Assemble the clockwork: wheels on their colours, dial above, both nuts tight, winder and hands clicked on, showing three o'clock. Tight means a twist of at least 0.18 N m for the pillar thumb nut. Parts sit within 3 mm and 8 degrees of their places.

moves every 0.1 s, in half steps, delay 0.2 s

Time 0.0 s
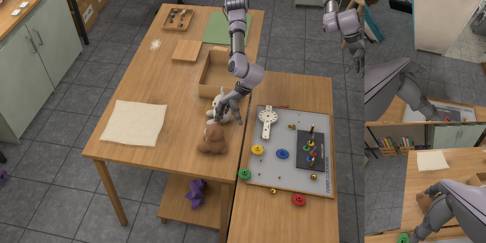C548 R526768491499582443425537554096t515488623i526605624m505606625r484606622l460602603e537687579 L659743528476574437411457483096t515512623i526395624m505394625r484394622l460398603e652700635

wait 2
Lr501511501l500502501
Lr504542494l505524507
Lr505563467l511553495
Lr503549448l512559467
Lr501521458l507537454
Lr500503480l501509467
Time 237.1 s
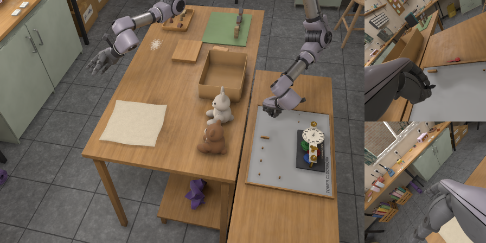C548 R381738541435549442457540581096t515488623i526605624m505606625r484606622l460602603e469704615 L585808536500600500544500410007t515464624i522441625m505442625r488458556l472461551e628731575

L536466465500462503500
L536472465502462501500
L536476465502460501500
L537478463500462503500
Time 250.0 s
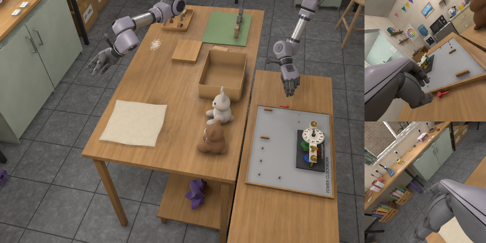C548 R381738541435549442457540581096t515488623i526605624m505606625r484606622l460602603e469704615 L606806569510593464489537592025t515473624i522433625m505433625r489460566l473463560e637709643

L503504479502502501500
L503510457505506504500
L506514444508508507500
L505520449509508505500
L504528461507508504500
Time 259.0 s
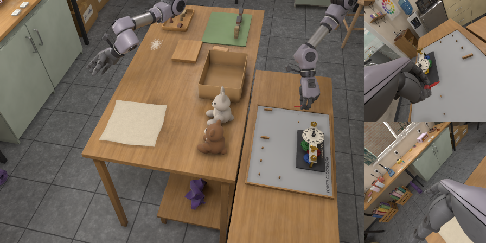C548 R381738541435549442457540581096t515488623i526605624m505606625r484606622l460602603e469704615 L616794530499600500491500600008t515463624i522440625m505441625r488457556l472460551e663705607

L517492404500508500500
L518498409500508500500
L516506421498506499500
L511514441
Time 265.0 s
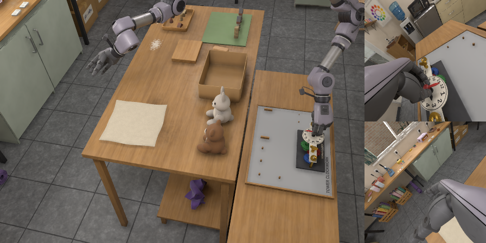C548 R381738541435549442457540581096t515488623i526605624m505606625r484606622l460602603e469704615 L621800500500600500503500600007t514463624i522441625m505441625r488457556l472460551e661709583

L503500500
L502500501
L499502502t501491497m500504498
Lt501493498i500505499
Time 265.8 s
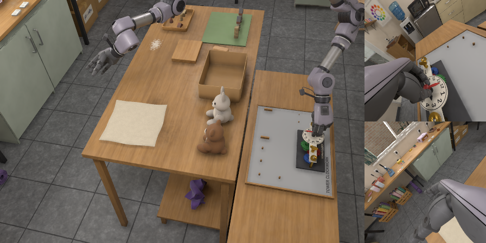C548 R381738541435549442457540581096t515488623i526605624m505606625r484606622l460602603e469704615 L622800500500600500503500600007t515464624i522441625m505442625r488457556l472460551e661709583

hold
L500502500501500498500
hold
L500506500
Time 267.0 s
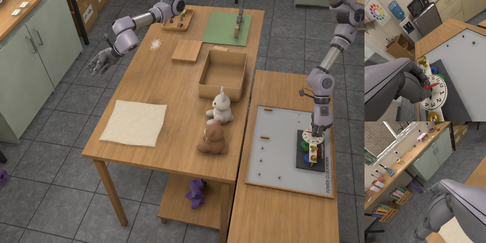C548 R381738541435549442457540581096t515488623i526605624m505606625r484606622l460602603e469704615 L622801500501600501502499600008t515464624i522441625m505441625r488457556l472460551e660710584

L500500500
hold
hold
hold
Lt500496499i500502499m500502499
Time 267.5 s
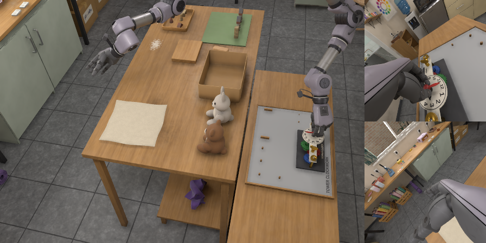C548 R381738541435549442457540581096t515488623i526605624m505606625r484606622l460602603e469704615 L622801500500600501493499600008t515464624i522441625m505441625r488457556l472460551e658712584

Lt501500500i500501500m500501500
Lt500501500i500499500m500499500
hold
Lt500501500i500499500m500498500
Li500499500m500498500
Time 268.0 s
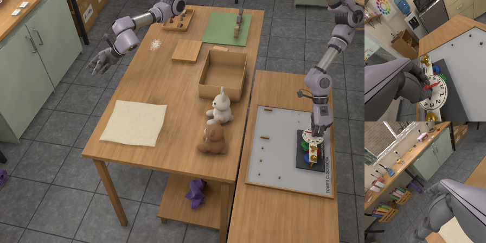C548 R381738541435549442457540581096t515488623i526605624m505606625r484606622l460602603e469704615 L622801500500600501493499600010t515465625i522440625m505441625r488457556l472460551e658712584

Lt500503500i500496500m500496500
hold
Lt500503500i500498500m500498500r500501503l500501502
Li500501500r500501505l501502505
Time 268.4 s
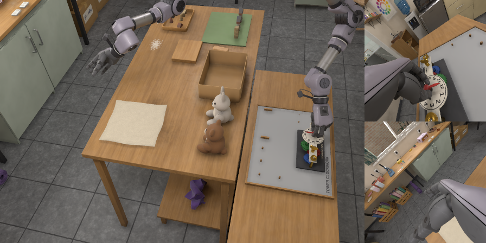C548 R381738541435549442457540581096t515488623i526605624m505606625r484606622l460602603e469704615 L622801500500600501493499600015t515467625i522437625m505437625r488457556l472460551e658712584

Lr500501505l501502505
L500498500r500501505l500501505
L500494500r500501504l500500504
L500490500r500502504
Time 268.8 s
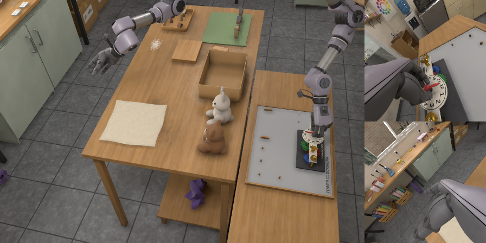C548 R381738541435549442457540581096t515488623i526605624m505606625r484606622l460602603e469704615 L622801500500600501493499600018t515469625i522437625m505436625r488458561l473462556e659712584

L500484500
L500480500r500501502l500500501
L501484498
L500492500
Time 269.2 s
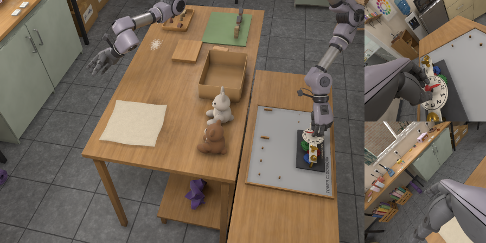C548 R381738541435549442457540581096t515488623i526605624m505606625r484606622l460602603e469704615 L622799500500600501493499600018t515469625i522437625m505436625r489460565l473462559e661709583

hold
hold
hold
hold
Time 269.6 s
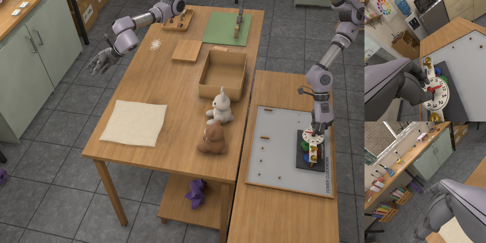C548 R381738541435549442457540581096t515488623i526605624m505606625r484606622l460602603e469704615 L622797500500600501493499600018t515469625i522437625m505436625r489460566l473462560e662708583

L504500501t500496500i500503500m500504500
L507500501t500494500i500505500m500505500
L510500501t500494500m500505500
L507500501499500502500t500494500i500505500m500505500
Lt500495500i500505500m500505500
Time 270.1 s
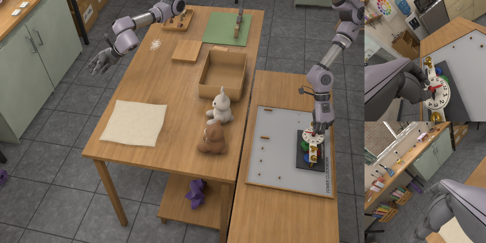C548 R381738541435549442457540581096t515488623i526605624m505606625r484606622l460602603e469704615 L623797501501600501493499600008t515464625i521441625m505441625r489460566l473462560e663707582

L503502500t500494500i500505500m500505500
Li499505500m500505500
L500500500t501495498i500502499m500502499
Lt501491497i500504498m500504498r500500497l500500498
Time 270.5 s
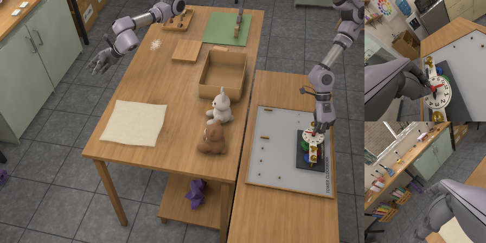C548 R381738541435549442457540581096t515488623i526605624m505606625r484606622l460602603e469704615 L624797500500600500493500600000t515458625i521446626m505447626r489460566l473462560e663707582

Lt501493498i500503499m500502499
Lt501495499r500500497l500500497
Lr500500497
Lr500499498l500500498
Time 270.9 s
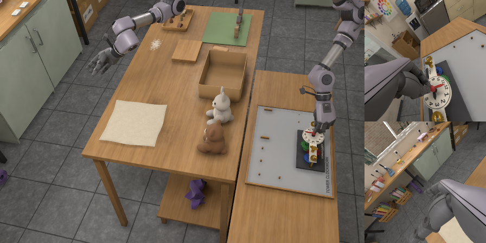C548 R381738541435549442457540581096t515488623i526605624m505606625r484606622l460602603e469704615 L623797501500600500493500600000t515456624i521446626m505448625r489460563l473462558e663707582

Lr500499498l500499498
L500502500
L500506500
L500510500
L500510500
L500514503
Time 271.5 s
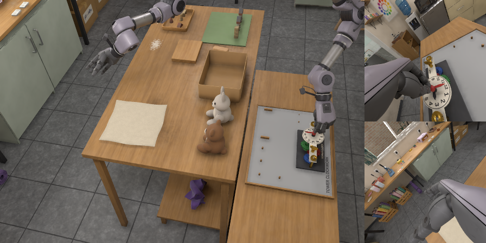C548 R381738541435549442457540581096t515488623i526605624m505606625r484606622l460602603e469704615 L623798501500600500493500600000t515457625i521447626m505448625r488459560l473461555e663707583

L500516503
L500520506t501492497i500504498m500503498
L502524507r500499499l500500499
L502524507
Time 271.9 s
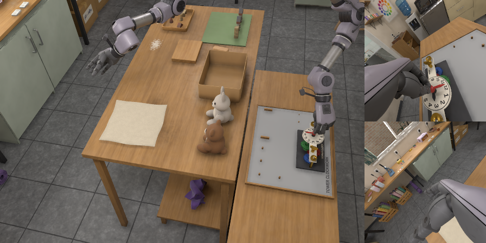C548 R381738540435549442457540581096t515488623i526605624m505606625r484606622l460602603e469704615 L623799500500600499494500600000t515457625i521447626m505448625r488459560l473461555e661709583

L502528507t502491497r500499498l500499498
L502532507r500499497
L502538510
L496502505500500500500t503490497l500499498
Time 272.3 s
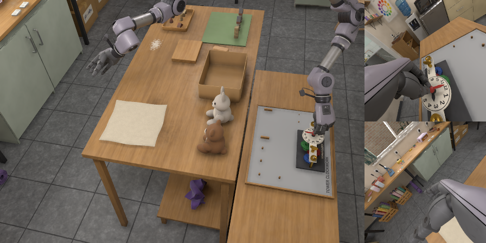C548 R381738540435549441457541581096t515488623i526605624m505606625r484606622l460602603e469704615 L623799499500600499494501600000t513458624i521448625m505449624r488458559l472461553e660710584

hold
hold
Lr500500499
hold
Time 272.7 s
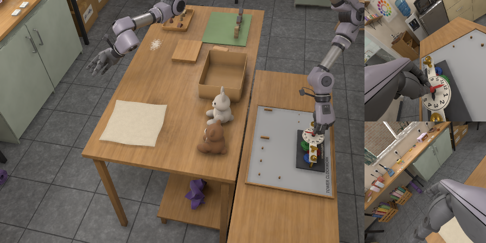C548 R381738541435549442457540581096t515488623i526605624m505606625r484606622l460602603e469704615 L623799500500600499494501600000t513457624i521446625m505449624r488457557l472460551e661709583

hold
L499486502t502494498i500503499m500500499
L497466503497500500500t502508501i501490502m500488502r500501504l500502503
L496444507485500495500t501527501i502475501m500476502r500501505l501503506
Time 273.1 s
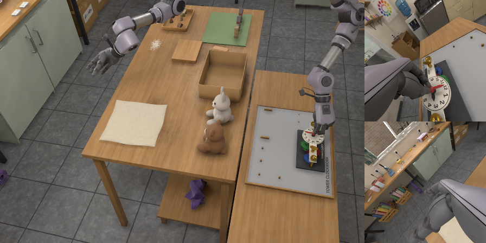C548 R381738541435549442457540581096t515488623i526605624m505606625r484606622l460602603e469704615 L623799500500600499494501600000t513457624i521446625m505449624r488457556l472460551e661709583

L496434517472500492500t500534500i503473500m500470501r500503507l501503506
L492436533461500490500i502480498m500479499r500502507l500501505
L489446543454500489500i501490499l500500503
L486460546458500490500
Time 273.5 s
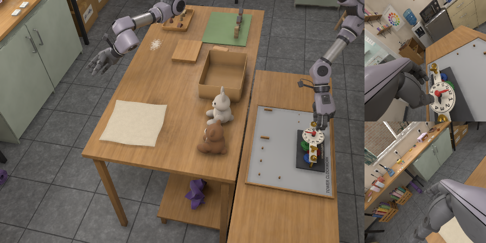C548 R381738541435549442457540581096t515488623i526605624m505606625r484606622l460602603e469704615 L622786502504599485495515599047t515483625i523422626m505421626r489460562l473463557e667701583

L487472542467500492500i500499500
L491484532477500493500
L493492523485500495500
L497496513493500499500
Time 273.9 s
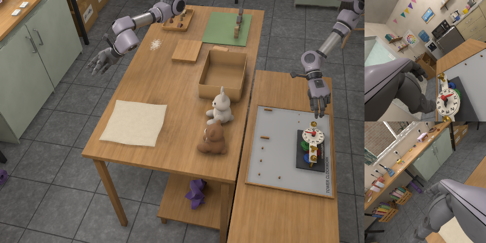C548 R381738541435549442457540581096t515488623i526605624m505606625r484606622l460602603e469704615 L620778510511590459497542591060t514491624i524416625m505416625r489460566l473463559e667703597

hold
hold
L500502500
hold
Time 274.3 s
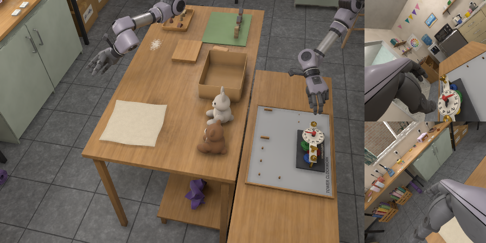C548 R381738541435549442457540581096t515488623i526605624m505606625r484606622l460602603e469704615 L619777512513588454497546589060t514491624i524416625m505416625r489460566l473463559e665704602

hold
hold
hold
hold
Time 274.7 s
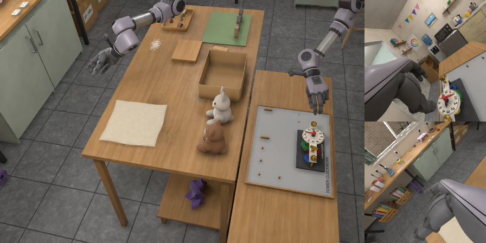C548 R381738541435549442457540581096t515488623i526605624m505606625r484606622l460602603e469704615 L619777512512588454497546589060t514491624i524416625m505416625r489460566l473463559e665704602

hold
hold
hold
hold
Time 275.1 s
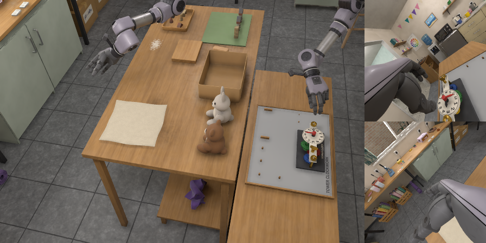C548 R381738541435549442457540581096t515488623i526605624m505606625r484606622l460602603e469704615 L619777512512588454497546589060t514491624i524416625m505416625r489460566l473463559e665704602

done
